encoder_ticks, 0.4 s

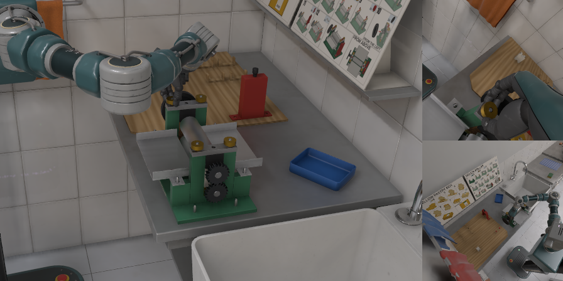R joints 99 64 -100 112 124 -65 -60, 425 -144 1029, 0 0 -100, -17 99 0, 20, tips 14 27 124, 25 62 125, 7 62 125, -10 43 56, -22 42 51. Torso joints 722. Base. Camera -13 -1479 1739, 33 79 -51, 93 -35 6
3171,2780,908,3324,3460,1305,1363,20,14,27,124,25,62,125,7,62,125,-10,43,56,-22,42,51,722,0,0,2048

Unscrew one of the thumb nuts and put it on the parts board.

3144,2607,929,3171,3527,985,893,5,18,51,116,21,48,120,6,50,120,-11,42,56,-22,42,50,723,0,0,2048
